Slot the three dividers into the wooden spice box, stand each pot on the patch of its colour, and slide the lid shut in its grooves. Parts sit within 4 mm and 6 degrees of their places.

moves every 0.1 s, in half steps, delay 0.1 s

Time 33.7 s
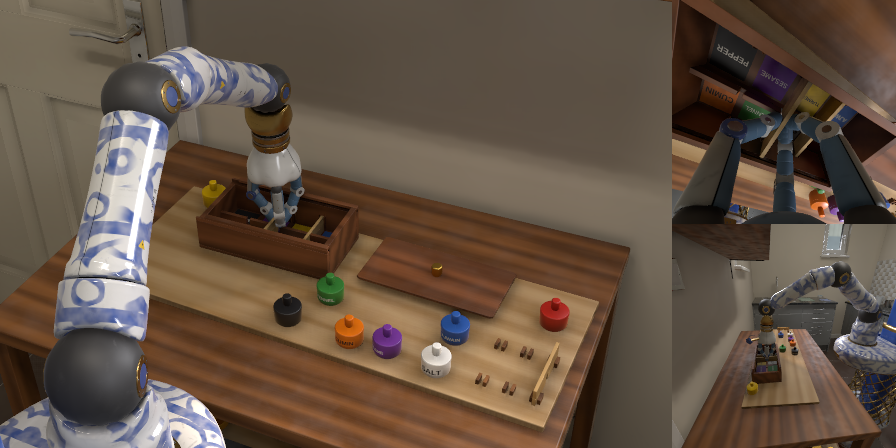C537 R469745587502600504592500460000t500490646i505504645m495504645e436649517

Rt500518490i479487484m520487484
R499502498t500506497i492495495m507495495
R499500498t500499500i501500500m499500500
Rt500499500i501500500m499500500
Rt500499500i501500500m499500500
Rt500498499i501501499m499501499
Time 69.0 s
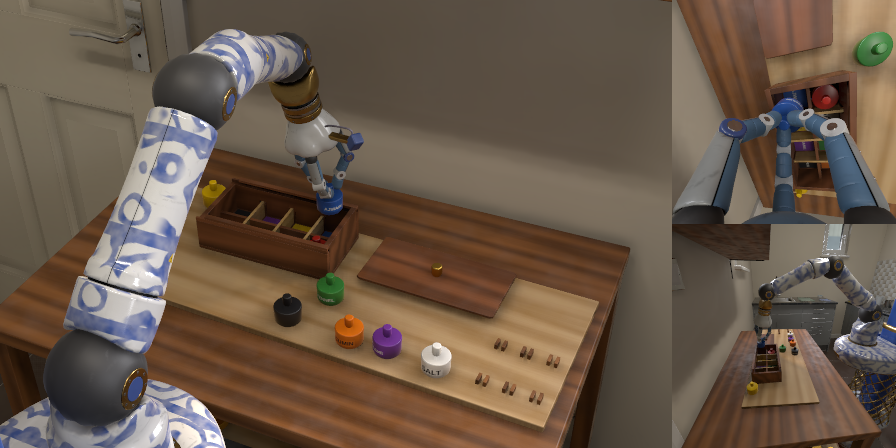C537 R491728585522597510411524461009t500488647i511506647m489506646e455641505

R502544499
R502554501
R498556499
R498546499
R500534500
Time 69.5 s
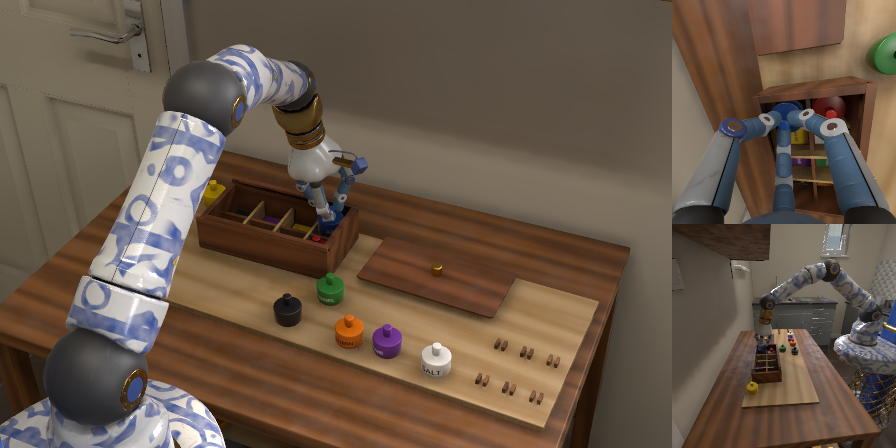C537 R491741585521597511413523457009t500488647i511506647m489506646e457644507

R501522498
R501514498i489492493m512495493
hold
R500500500
hold
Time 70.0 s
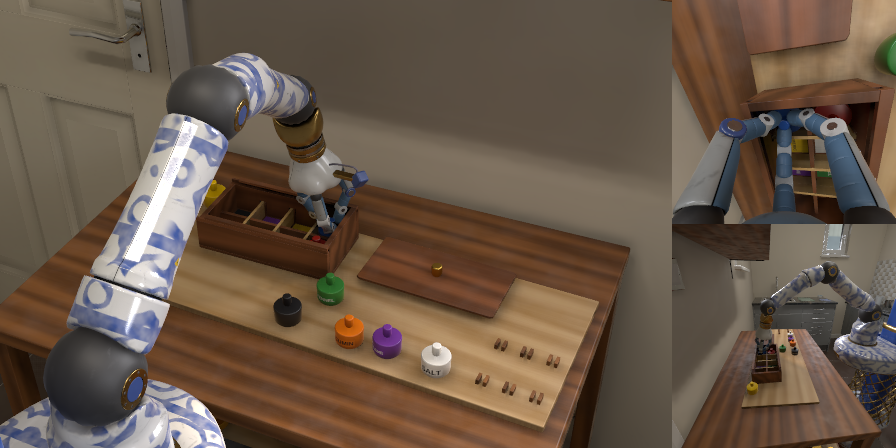C537 R491745585521597511413523457009t500488647i512506647m490506646e457646509

hold
Rt500505498i493497497m505497497
R500500500t500499500i499500500m500499500
Ri501500500m499500500
Rt500498500i502501500m499501500
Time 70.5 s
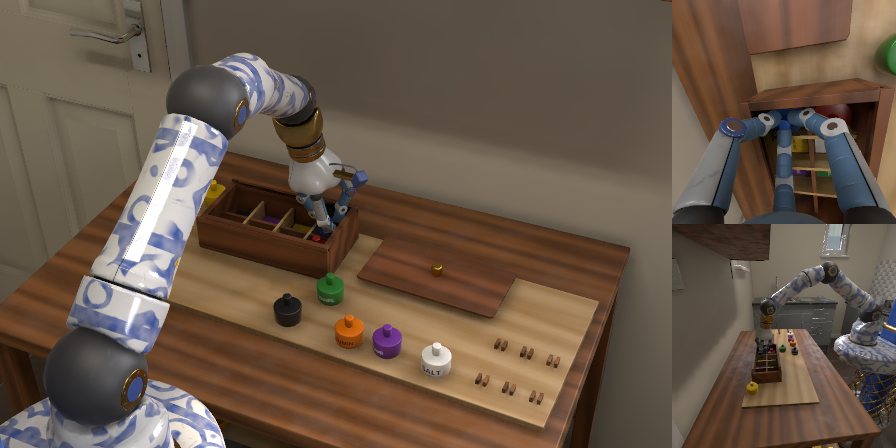C537 R491745585521597511413523457010t500488647i512506647m489507646e457646509

Rt500498500m499501500
Ri502501500m498501500
R500496500
R500484500
R501468498t500498500i501501500m499501500
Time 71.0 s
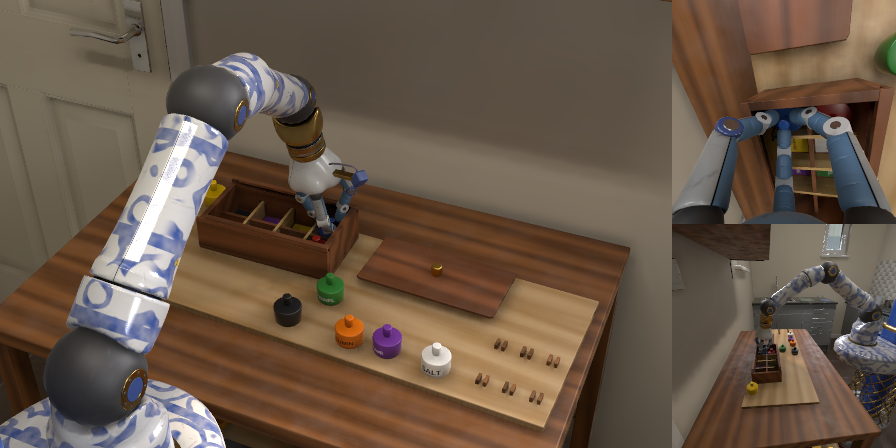C537 R491745585521597511413523457016t500485647i515507647m487508646e457646509

R502450492500502500500t500497500i502502500m497501500
R510442482498506499500
R525450453496516501500m498501500
R539464426493528502500
R546480411493534502500
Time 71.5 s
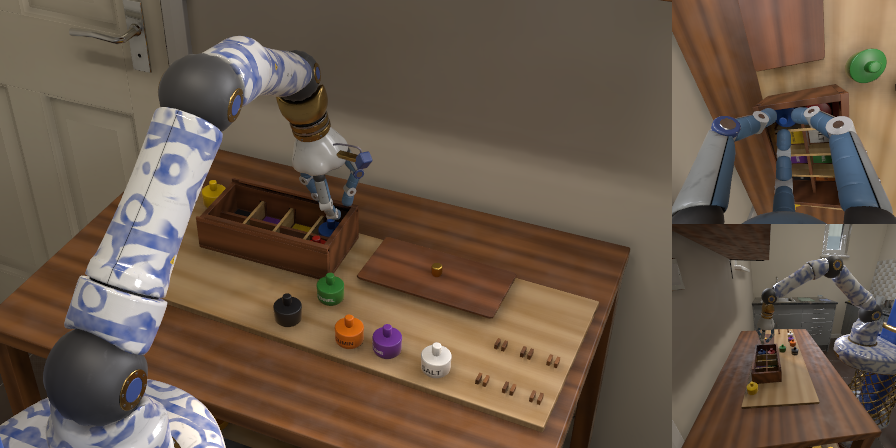C537 R494732578521597508409523464021t500482647i517509647m484509646e457640503

R546494409491536503500
R549502408491536503500e505484476
R551504409491536503500
R549502408491536502500
R549502408489536501500
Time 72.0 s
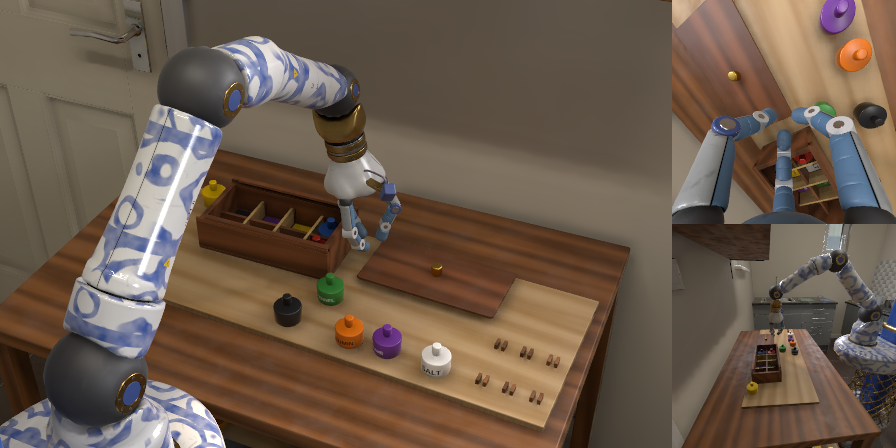C537 R507732553519598494402518495022t500482647i517509647m484509646e458633495

R549504408489534503500
R548504410491534503500
R548504410491536502500
R548504410491536502500
R550508411491530502500
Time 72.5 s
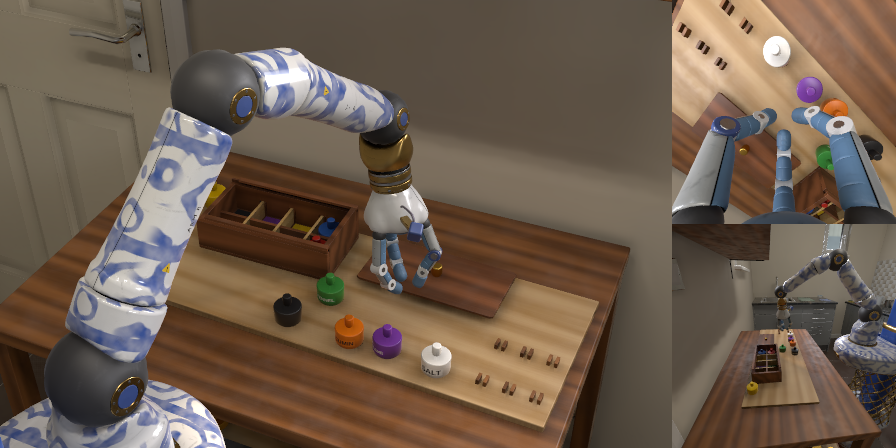C537 R520733528512597481405517525022t500482647i517509647m484509646e463632489

R547516414493522502500
R534528435498512501500
R520538460
R510532482498500499500
R502522494
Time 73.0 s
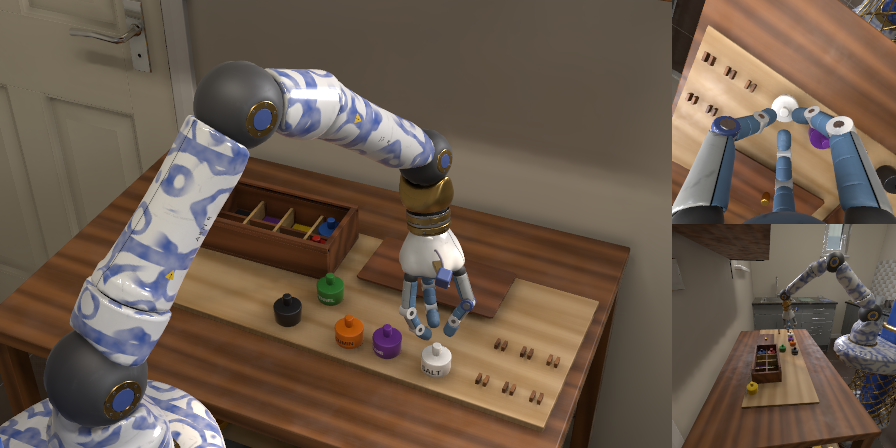C537 R529739511508597476409517538022t500482647i517509647m484509646e469633485

hold
R500502500
hold
R500500500
R500502500
R500512500502500501500
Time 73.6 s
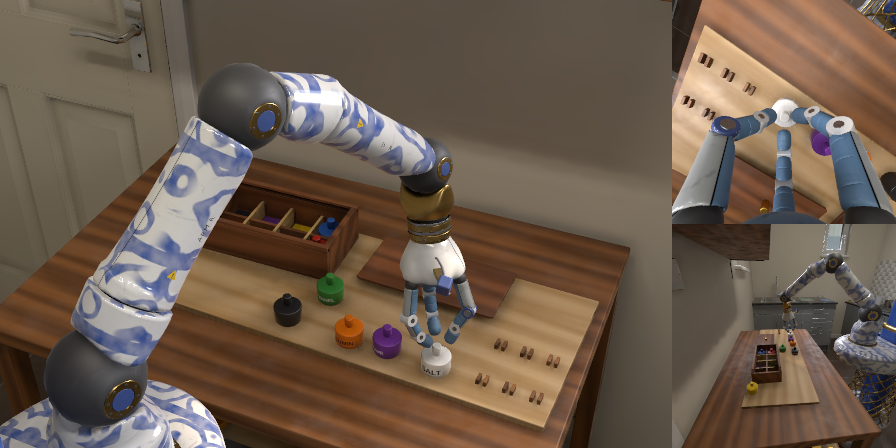C537 R529741511508597475409517538022t500482647i517509647m484509646e470634486

R502522501502502499500t500504499i496498499m502499500
R502524501t500506499i494497499m504498500
R500518500
R500510500t500505500i496498500m504498500
Rt500499500i500501500m504497500
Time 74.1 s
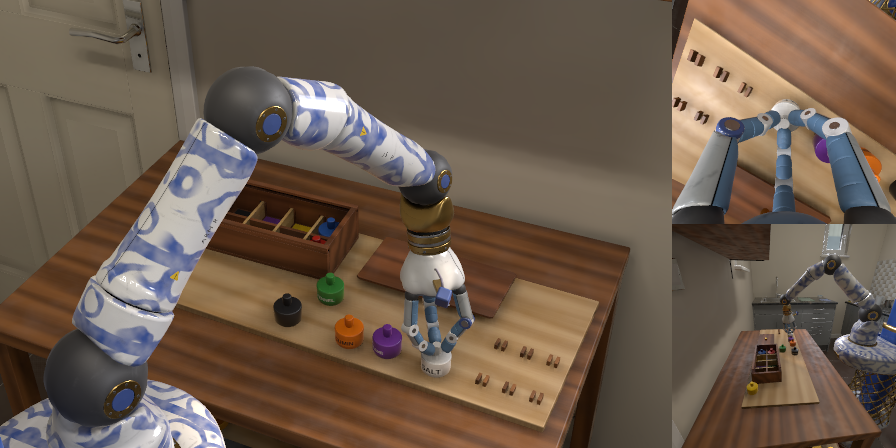C537 R529746511509597476409517539012t500487646i512507647m487508647e472636487

Ri501500500m504497500
Rt500504498i493496497m505497497
R500498500t500509496i488493494m509495494
R500484500t500511496i487493493m510495493
R497466503t500509496
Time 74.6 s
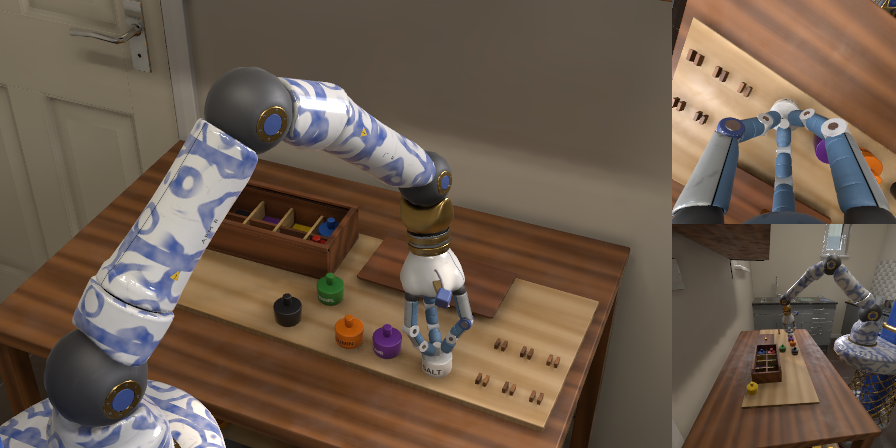C537 R529746511509597476409517539009t500488646i512507647m490506646e472636487

R487442515502506501500
R474426530502510501500
R458432548500514500500t500509496i488492493m510494494
R445448565500518500500t500510495i486491491m511494493
R438468575502520501500t500511494i485490490m513493492
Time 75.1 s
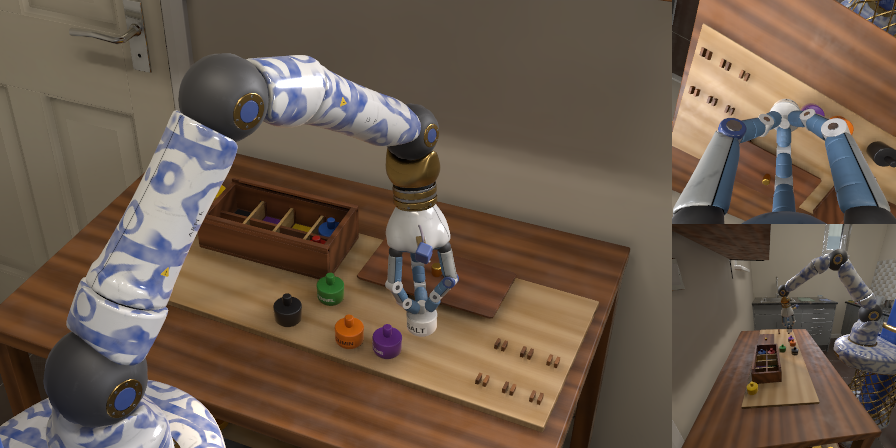C537 R523730519507597477413517546008t500488646i511507647m490506645e466631485

R434482580501520502500t500512494i484490490
R434490580501518502500
R433492582502518501500
R432492580502520501500t500508496i489492493m509495495
R432494580502520501500i488492493
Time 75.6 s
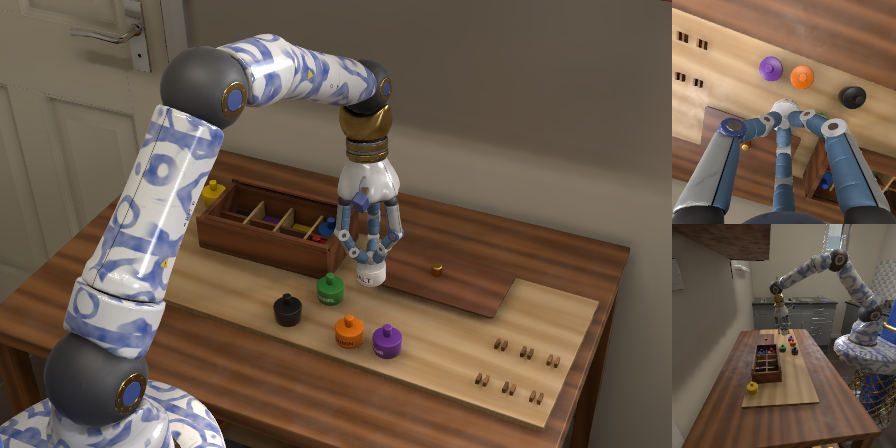C537 R505726540502597477423516561008t500489646i511507646m490506645e459633493

R434494580502518501500t500510495i486491492m511494494
R432492580504518501500t500511494i485490490m513493492
R432492580504518501500t500510495i486491492m511494494e475528542
R434492580502518501500t500511494i485490490m513494492e476534545
R434494580502516501500t500512494i484489490m513493492e478540546
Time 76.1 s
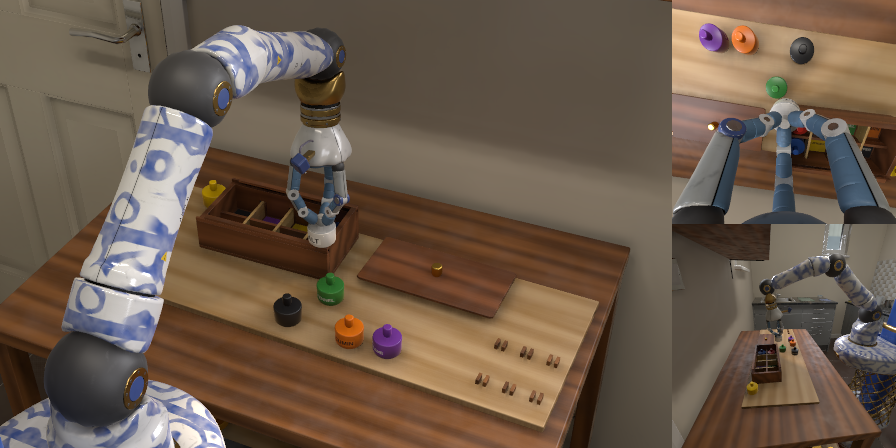C537 R486724562498598479434515574008t500488646i511507646m490506645e454639504

R435498577502514501500t500511494i485490491m512494493e481542542
R448506562502508501500t500512494i484489490m513493493e485540537
R464514543t500510495i485490491m512494494
R481516521t500509495i487491492m510495495
R493514508t500508496i488492493m508496495
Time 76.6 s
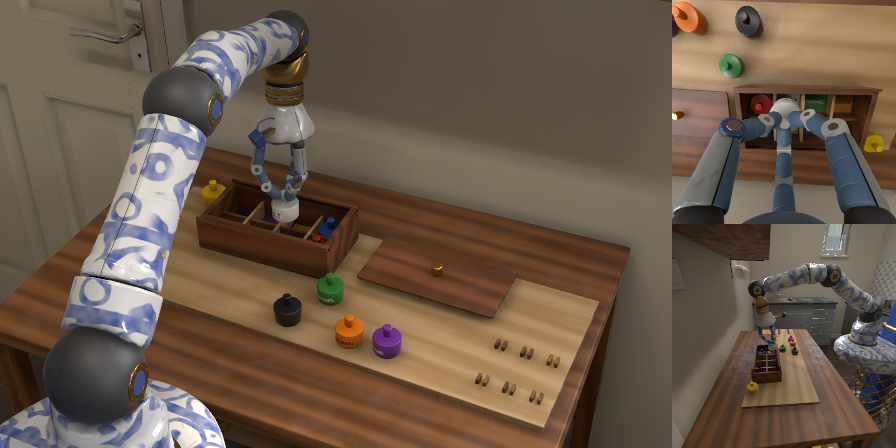C537 R473726578496598480441514579008t500489646i511507646m490506646e449650514

hold
hold
R501500498
hold
hold
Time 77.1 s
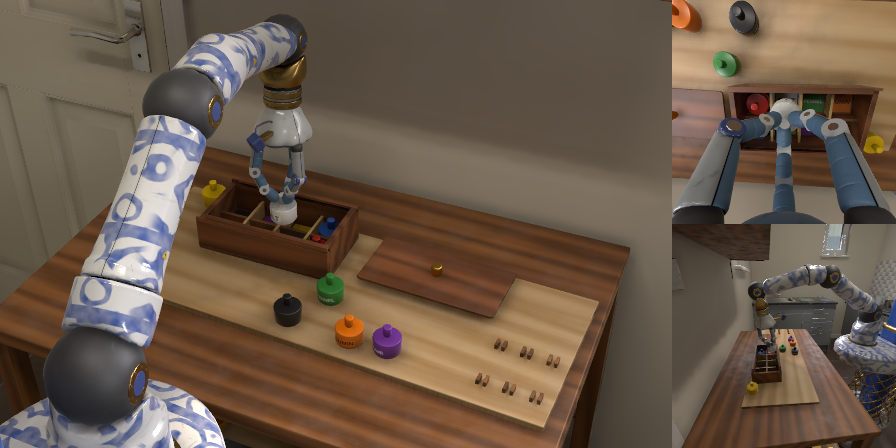C537 R472727578496598480441514579008t500488646i511507646m490506645e449651515

R501514498
R501532496499500502500
R501550496
R501560498
R498558499
